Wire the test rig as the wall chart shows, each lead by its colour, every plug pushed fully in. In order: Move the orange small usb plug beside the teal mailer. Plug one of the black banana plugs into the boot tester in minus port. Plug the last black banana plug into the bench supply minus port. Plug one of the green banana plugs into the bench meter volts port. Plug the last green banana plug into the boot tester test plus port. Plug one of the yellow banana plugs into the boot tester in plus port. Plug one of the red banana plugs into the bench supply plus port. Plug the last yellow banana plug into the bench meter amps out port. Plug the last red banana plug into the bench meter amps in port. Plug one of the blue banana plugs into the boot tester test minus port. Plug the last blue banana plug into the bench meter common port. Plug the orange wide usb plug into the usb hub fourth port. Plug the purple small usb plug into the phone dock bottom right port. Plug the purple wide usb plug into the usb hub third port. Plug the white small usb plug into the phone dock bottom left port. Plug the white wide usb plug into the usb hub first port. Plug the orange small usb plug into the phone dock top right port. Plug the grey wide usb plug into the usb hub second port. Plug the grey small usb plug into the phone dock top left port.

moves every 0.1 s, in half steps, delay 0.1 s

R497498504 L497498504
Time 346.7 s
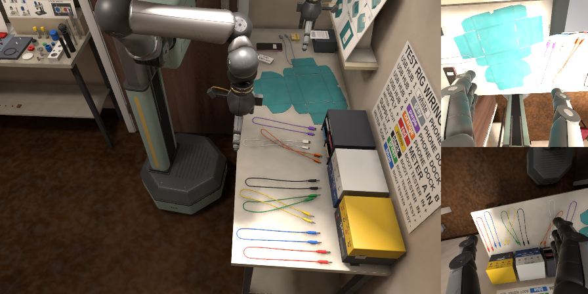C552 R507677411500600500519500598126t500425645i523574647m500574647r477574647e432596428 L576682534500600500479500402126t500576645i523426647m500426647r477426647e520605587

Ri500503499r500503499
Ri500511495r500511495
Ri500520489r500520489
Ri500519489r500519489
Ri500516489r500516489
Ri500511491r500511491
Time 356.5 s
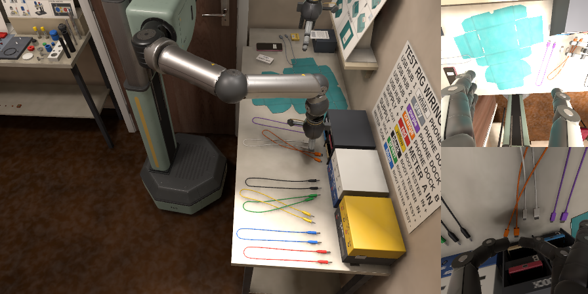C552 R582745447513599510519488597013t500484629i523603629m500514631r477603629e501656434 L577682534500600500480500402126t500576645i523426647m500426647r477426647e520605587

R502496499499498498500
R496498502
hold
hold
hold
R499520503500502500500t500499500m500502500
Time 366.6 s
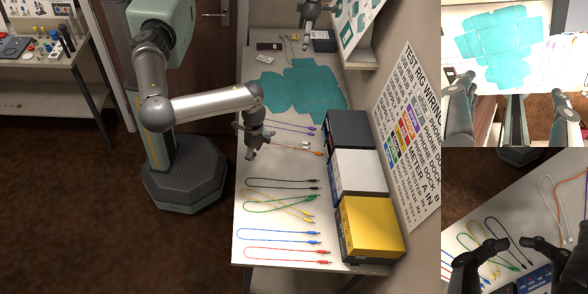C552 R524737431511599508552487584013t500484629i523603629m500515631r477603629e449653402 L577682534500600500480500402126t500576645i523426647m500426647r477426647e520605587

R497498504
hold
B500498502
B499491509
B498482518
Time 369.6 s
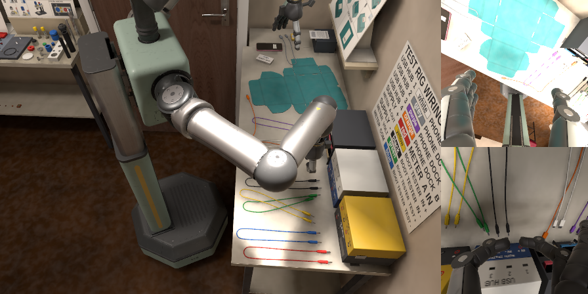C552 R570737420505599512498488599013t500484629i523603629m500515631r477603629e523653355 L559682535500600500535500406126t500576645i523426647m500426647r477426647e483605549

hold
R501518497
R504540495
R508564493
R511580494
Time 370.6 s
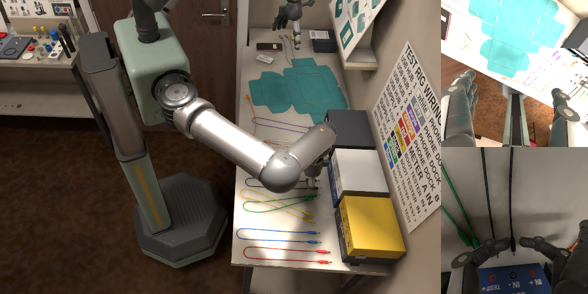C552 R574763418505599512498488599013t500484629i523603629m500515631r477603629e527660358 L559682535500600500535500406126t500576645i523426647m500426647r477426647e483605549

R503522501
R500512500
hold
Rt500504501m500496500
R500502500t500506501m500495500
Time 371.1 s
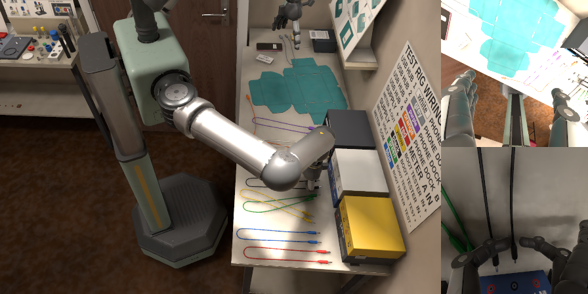C552 R575766418505599512498489599011t500485628i523603629m500514631r477603629e528661359 L559682535500600500535500406126t500576645i523426647m500426647r477426647e483606549

Rm500495500
R499502503m500495500
Rt500504500m500495500
Rt500504500m500495500
Rt500499500m500498499
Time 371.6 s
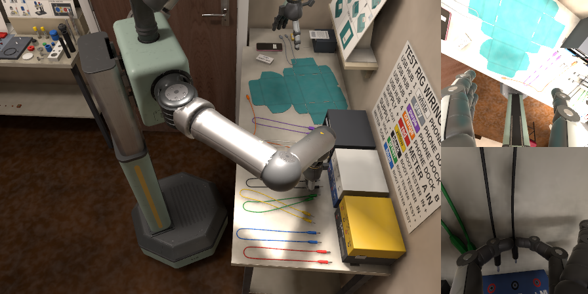C552 R575766418505599511498489599000t500490629i523603629m500508632r477603629e528661360 L559682535500600500535500406126t500576645i523426647m500426647r477426647e483606549

Rt500502499i500498502m500495497r500499501
R499502503t500503498i500496503m500493496r500496503
Ri500495504r500495505
Ri500494505r500495504
Rr500494505
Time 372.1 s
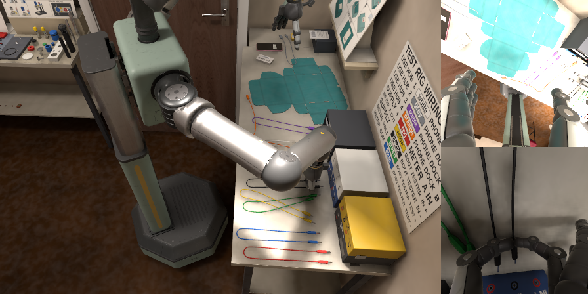C552 R575766418505599512498488599000t500490628i523598633m500507631r477598633e528661360 L559682535500600500535500406126t500576645i523426647m500426647r477426647e483606549

Ri500495504r500494504
R496490502i500494504r500496503
R496472502
R498466501502504499500i500498502r500498501
R503474501504510498500r500499501
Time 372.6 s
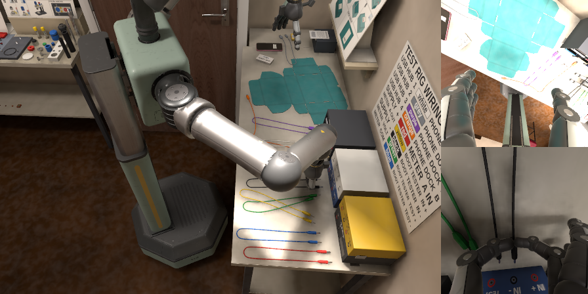C552 R575762418506599512500488599000t500490629i523591638m500507631r477592637e527660358 L560682535500600500535500406126t500576645i523426647m500426647r477426647e483606549

R512488500503508501500r500499500
R528498501501504502500i500500499
R528502501i500502499
R512500500i500500499
hold
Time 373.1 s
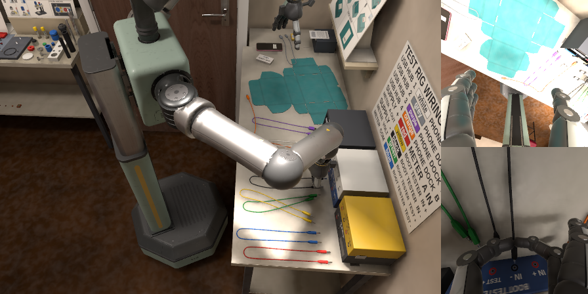C552 R581762418505599513504486599000t500490629i523594636m500507631r477591638e529660360 L560682535500600500535500406126t500576645i523426647m500426647r477426647e483606549

Ri500502498
hold
hold
hold
R500498500
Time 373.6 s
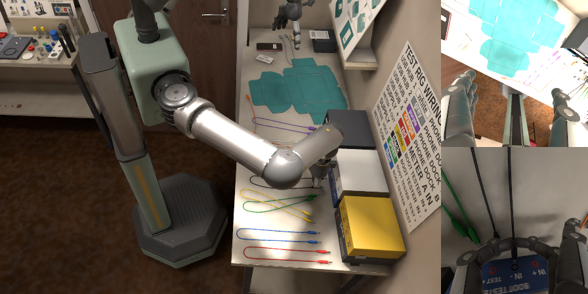C552 R581761418506599513504486599000t500490629i523591639m500507631r477591638e529660360 L559682535500600500535500406126t500576645i523426647m500426647r477426647e483605549

hold
hold
hold
R506496499
R515496499
R514500501
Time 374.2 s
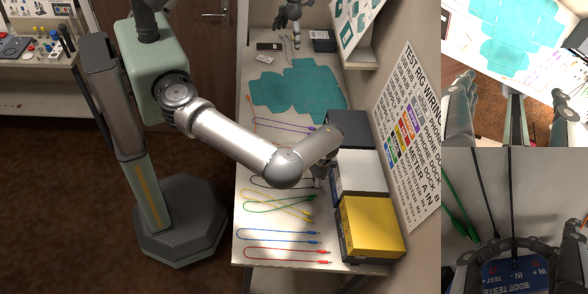C552 R582761417506599513504486599000t500490629i523591638m500507631r477591638e529660361 L559682535500600500535500406126t500576645i523426647m500426647r477426647e483605549

R510504501
R509502500
R509498500
R509494500500500496500
R512492500
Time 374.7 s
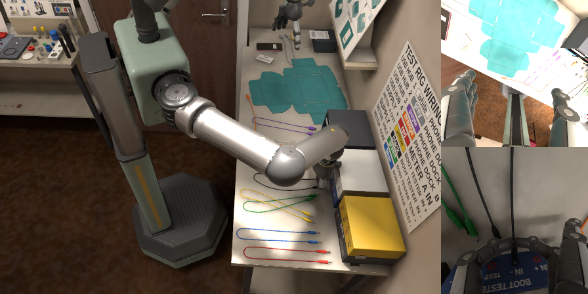C552 R585762417505599513504486599000t500490629i523591638m500507631r477591638e530660362 L559682535500600500535500406126t500576645i523426647m500426647r477426647e483605549

R518492499
R521494500t500504498i500504497m500493496r500499501
R523494501m500492495r500497502
R525492500t500505497i500502498r500496503
Rt500506496i500501499m500490494r500495503
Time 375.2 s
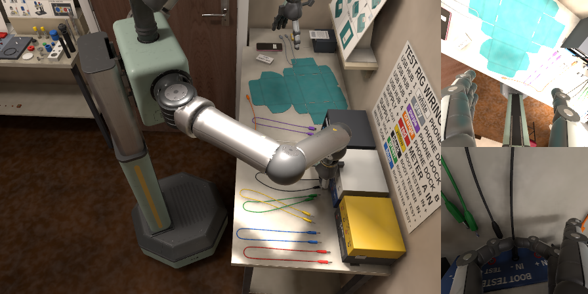C552 R588761417506599513503487599000t500490629i523592638m500507631r477590639e532660364 L559682535500600500535500406126t500576645i523426647m500426647r477426647e483606549

R516494500r500495503
Rt500507496i500501499m500489493r500495503
Ri500501499m500488492r500495503
R514494501i500501499r500495502 L497502504
R510494501 L492514514497500499500
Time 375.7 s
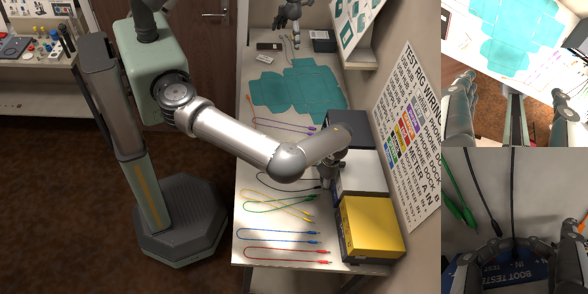C552 R588761417506599513503487599000t500490629i523587642m500507631r477582643e532660364 L559682535500600500535500406126t500576645i523426647m500426647r477426647e483606549

R505494502i500505497m500488493r500498501 L481528528492500498500
R504494503t500504497i500505497m500493495r500505498 L467546548488500495500
R499494503t500498499i500510493m500501498r500513493 L453562565484500493500
Rt500494500i500512490m500507499r500517489 L445574578480500493500
R498494501t500494500m500508500r500516489e503490505 L441582583477498492500
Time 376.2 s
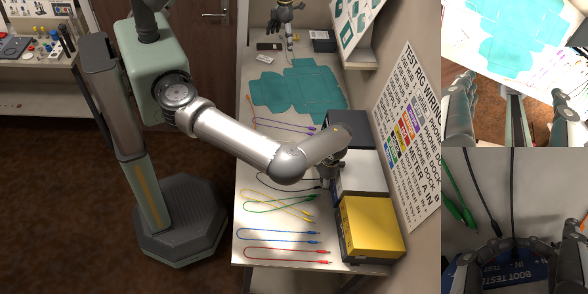C552 R588761417507599513503487599001t500489629i523592638m500508630r477588640e531660363 L552694546504599490535489407126t500576645i523426647m500426647r477426647e473613576

R496496500t500494500i500508494m500507501r500512491e504494503 L431582577479498491500
R494494501t500497500m500503501 L419576568482500492500
R488484500t500499500i500507494 L403566547486500496500
R482472501i500504497 L387556528492500498500e406562570
R467464498 L379550516496500497500
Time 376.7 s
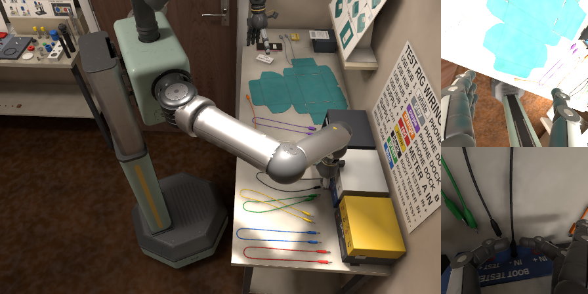C552 R587759417507599513504486599014t500483629i523602630m500515631r477602629e530659362 L530715564510596474535472411126t500576645i523426647m500426647r477426647e447630603

R452462497500498500500 L377546513497500499500e397562550
R447464483500488500500 L376544511496500500500e394570540
R446468473498478501500 L378546510e390568529
R446468464496474502500 L376548511497500499500e383564512
R448468464497474504500 L378546510497502499500
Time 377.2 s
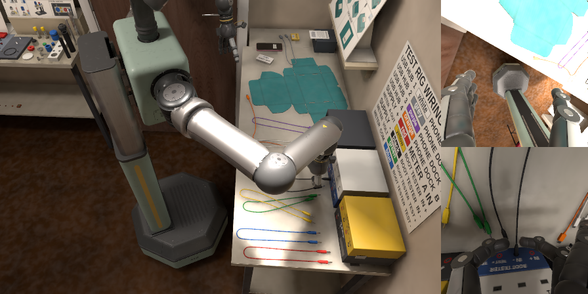C552 R574749413506599513492487599014t500483629i523603629m500515631r477602629e520657351 L496728568512595471535469412126t500576645i523426647m500426647r477426647e414648613

R460476472499480503500 L380546507496502500500
R473484480498486501500 L383550503
R485492490 L393566493501500502500
R496496497500498500500e499500503 L408584478504500503500e425526471
Re502494504 L429596462506500503500
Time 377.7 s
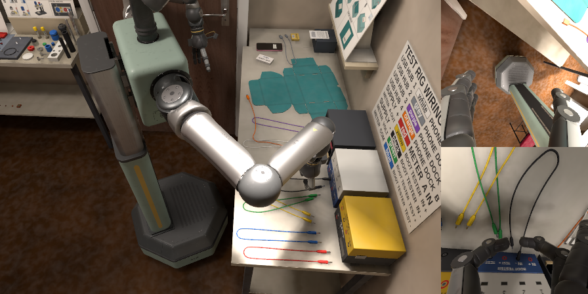C552 R566745407503599513479488597014t500483629i523603629m500515631r477602629e514658347 L465744568513594469534467412126t500576645i523426647m500426647r477426647e385667606

L438610450509500504500
L449608448509500504500
R497498499 L453608448508500502500
L456612453508498502500
L455614461511498503500
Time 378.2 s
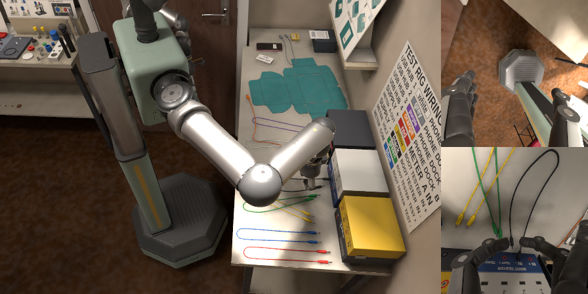C552 R566745407503599513479488597014t500483629i523603629m500515631r477602629e514657347 L450775554509597476535475410126t500576645i523426647m500426647r477426647e394666610

L458616466511500503500
L460620469511500503500
L463618470511500503500
L463618470510500501500
L465616469510500501500e559608463
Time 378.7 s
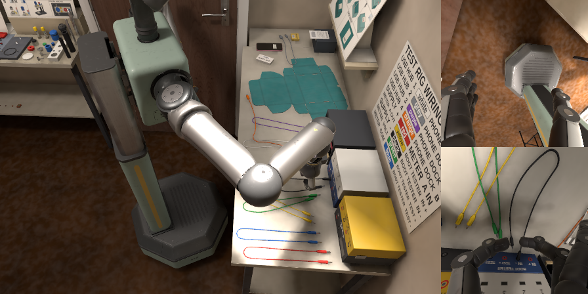C552 R566745407503599513479488597014t500483629i523603629m500515631r477602629e514657347 L439808545504599486536486408126t500576645i523426647m500426647r477426647e427685610

L462616468510500501500e518612454
L464614467510500501500e484610447
L460618469511500503500e478608439
L462608473509500504500e495594437
L469594473508500502500
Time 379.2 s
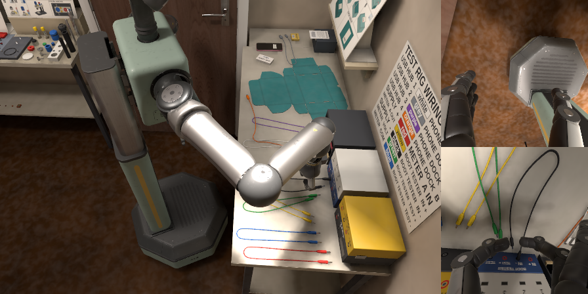C552 R566745407503599513479488597014t500483629i523603629m500515631r477602629e514657347 L429841537501600496536496407126t500576645i523426647m500426647r477426647e427715595

L478572480
L483548486503500501500
L490522494503500501500
hold
L498500501
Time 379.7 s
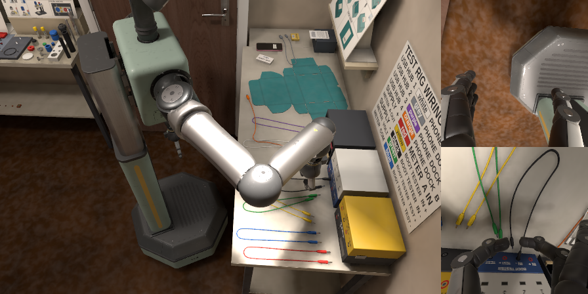C552 R566745407503599513479488597014t500483629i523603629m500515631r477602629e514657347 L425855533500600500536500407126t500576645i523426647m500426647r477426647e429724586

hold
Rt500499500m500501500
R503502501500494500500t500498500m500502500
R510504501498486501500
R518508504497476499500t500499500
R523512505497468499500
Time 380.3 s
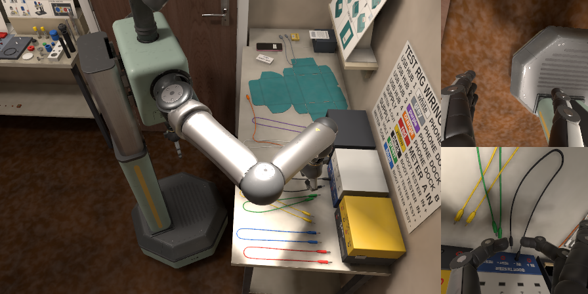C552 R569746407502599512469489594017t500482629i523603629m500517631r477602629e517657349 L425855533500600500536500407126t500576645i523426647m500426647r477426647e429724586

R525514504496464497500
R525516504496464497500
R523514504496464497500
R520514503496464497500
R517530502497472499500
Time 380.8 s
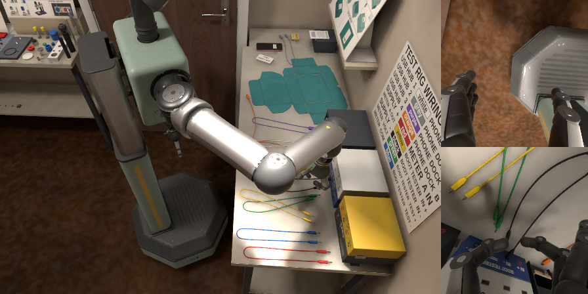C552 R576751408500600509438492578017t500482629i523603629m500517631r477602629e524656356 L425855533500600500536500407126t500576645i523426647m500426647r477426647e429724586

R515548503497482499500
R508552502499490498500e518512520
R501548502e512510514
R497540499
R497532499
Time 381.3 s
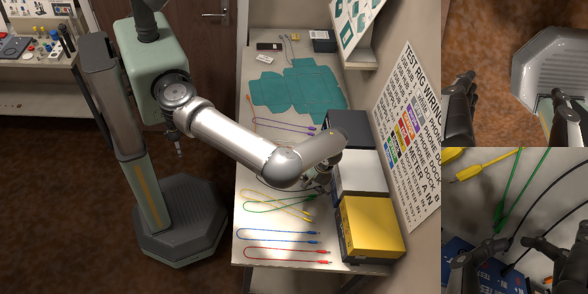C552 R578764409499600508431493572017t500482629i523603629m500517631r477602629e529659360 L425855533500600500536500407126t500576645i523426647m500426647r477426647e429724586

R497520499
hold
Rt500503501m500496500
R497502499t500505501m500495500
Rm500495500
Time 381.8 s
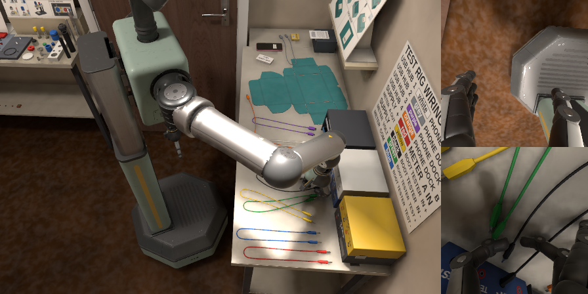C552 R579766409500600508431494572013t500484629i523603629m500514631r477602629e529660361 L425855533500600500536500407126t500576645i523426647m500426647r477426647e429724586

Rt500504500m500494499
Rt500504500m500494500
Rm500495500
Rt500504500m500495500
Rt500504500m500494499
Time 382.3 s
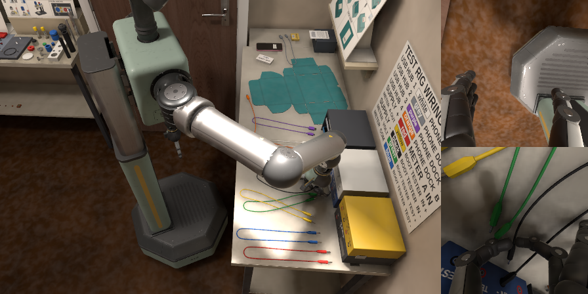C552 R579766409500600508431494572001t500488629i523603629m500507631r477602629e529660361 L425855533500600500536500407126t500576645i523426647m500426647r477426647e429724586

Rt500499500
R496502500t500500499m500498499
R498502501t500502499i500497502m500495497r500499501
Rt500505498i500494505m500492495r500495504
R499500503i500494505r500492506
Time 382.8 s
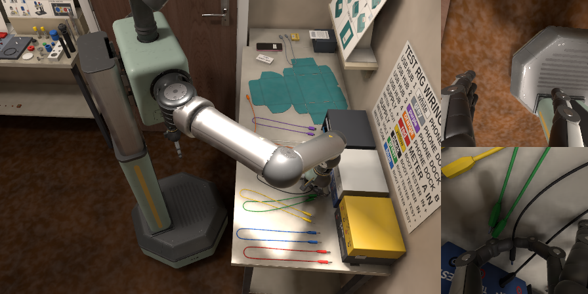C552 R579767409500600508431494572000t500489628i523600631m500505631r477601631e529660361 L425855533500600500536500407126t500576645i523426647m500426647r477426647e429724586

Rt500505498i500494505
Ri500494505r500494505
Ri500493505r500493504
Rr500493504
Ri500493504r500493504
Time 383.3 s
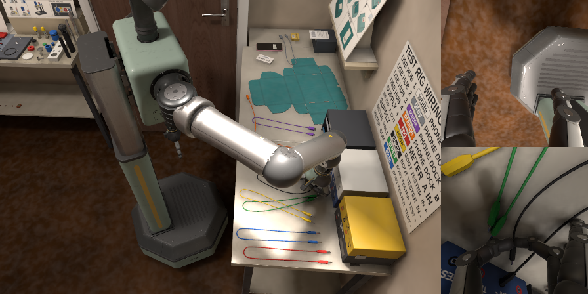C552 R579767409499600509431493572000t500489628i523593637m500505631r477590638e530660361 L425855533500600500536500407126t500576645i523426647m500426647r477426647e429724586

Ri500493504r500493504
R499500498500504500500t500506497i500493504m500489493r500493504
R498498496499512498500i500493504r500493504
R498496496497520499500i500493504r500493504
R498492496497528499500i500493504r500493504
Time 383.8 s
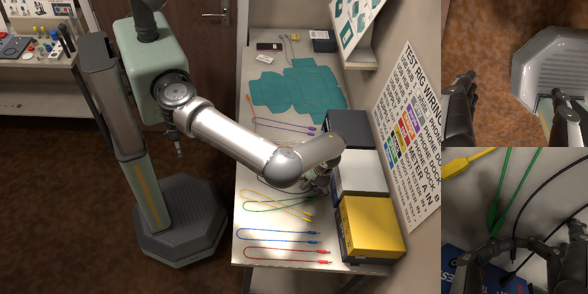C552 R578766409499600509437492577000t500490628i523589639m500505631r477586641e529660361 L425855533500600500536500407126t500576645i523426647m500426647r477426647e429724586

R497488499499534498500i500493504m500489493r500493504
R496486497501538497500i500493504r500493503
R493480495502538499500t500504498i500494503m500492495
R484472493503536501500t500503499i500495503m500494497
R473462485503532501500i500498501r500502500
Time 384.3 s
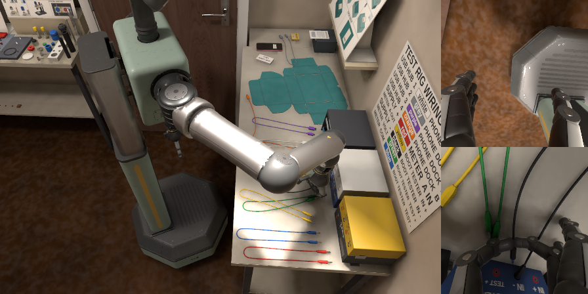C552 R577762408502599510466491594000t500490628i523580644m500505631r477578645e525660356 L425855533500600500536500407126t500576645i523426647m500426647r477426647e429724586

R458448473503528501500i500501500r500503499
R450444459501524502500i500502499r500503499
R449452444501520502500i500503499r500502499
R452466430503516501500i500503498r500503498
R456480412503512501500i500504498r500504498
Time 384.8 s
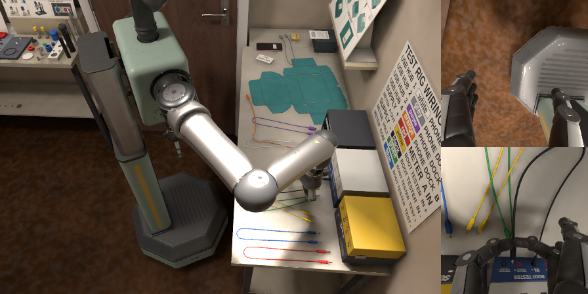C552 R565749394504599511488489599000t500490629i523582643m500505631r477582643e507660342 L425855533500600500536500407126t500576645i523426647m500426647r477426647e429724586

R460488403503510501500i500505497r500505497
R459490401503510501500e417522466
R468496405503508501500i500500499r500501500e428518473
R490510416503508501500i500498501r500498501e460502485
R522528440500508500500e504490500
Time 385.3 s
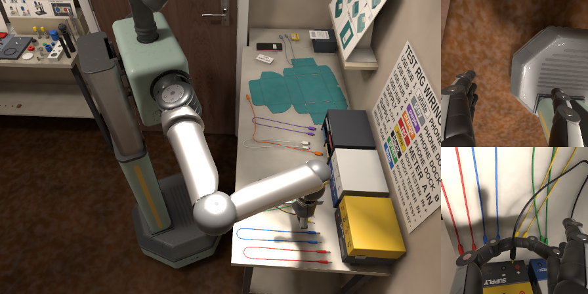C552 R557749368505599514497486599000t500490629i523585641m500505631r477586641e487664333 L425855533500600500536500407126t500576645i523426647m500426647r477426647e429724586

R555544483i500498501
R569548512i500499501
R560538517i500501500r500501499
R549526510i500503499r500503499
R539516504i500503498r500504498
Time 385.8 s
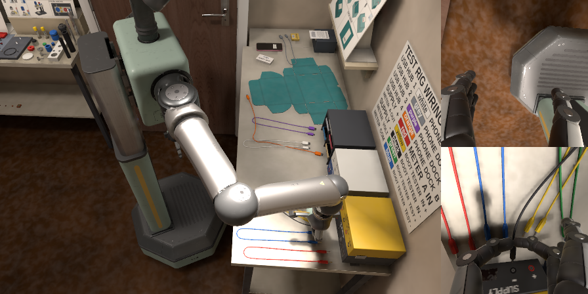C552 R573760368505599514498486599000t500490629i523585642m500505631r477585642e503663340 L425855533500600500536500407126t500576645i523426647m500426647r477426647e429724586

R527508499
R513502499i500499500r500499500
Ri500498501r500497501
Ri500497502r500497502
Rr500498501
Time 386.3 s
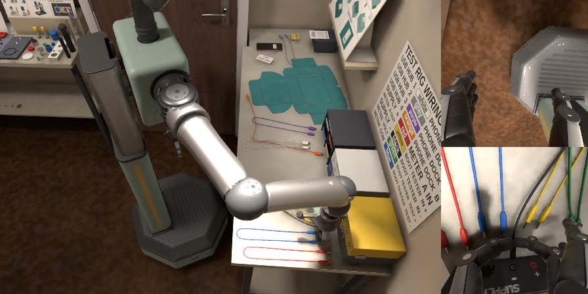C552 R577762368505599514498486599000t500490629i523585642m500505631r477585642e507663342 L425855533500600500536500407126t500576645i523426647m500426647r477426647e429724586

Ri500498501r500498501
hold
R505496502
R513494499
R514498501
R512502500
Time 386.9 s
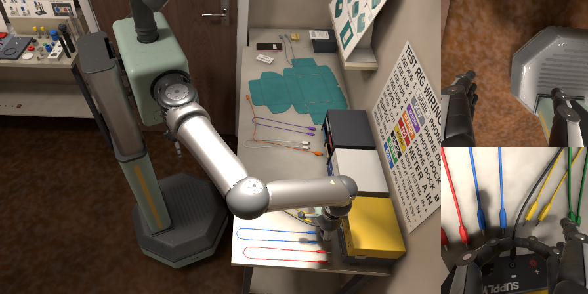C552 R579761368505599514498486599000t500490629i523583643m500505631r477583643e509663343 L425855533500600500536500407126t500576645i523426647m500426647r477426647e429724586

R509502500
R508500498
R511494499i500499500m500493496
R513490499499500498500t500504498i500498501m500492495r500498501
R518492499i500497501m500491494r500497502
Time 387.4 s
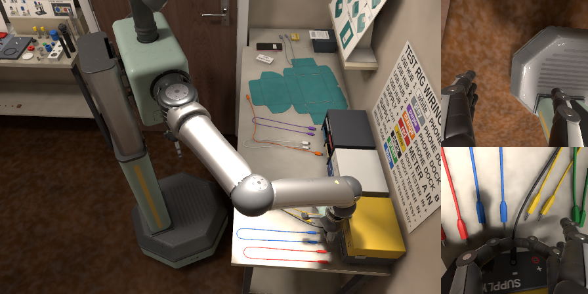C552 R582761367505599514499486599000t500490629i523582643m500505631r477583643e511663345 L425855533500600500536500407126t500576645i523426647m500426647r477426647e429724586

R519494501t500505497
R524494503501500497500t500506497m500490493
R527494503m500489493
R527494503t500507496m500488492
R519494501i500499501m500487492r500499500
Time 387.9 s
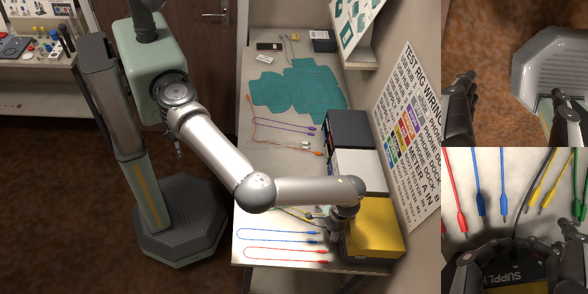C552 R584761367505599514499486599000t500490629i523579644m500506631r477580644e514663346 L425855533500600500536500407126t500576645i523426647m500426647r477426647e429724586

hold
hold
R513492502
R508492502r500499500
R504494503t500504497i500506497m500493494r500506497
R502494504t500498498i500514492m500502497r500517491
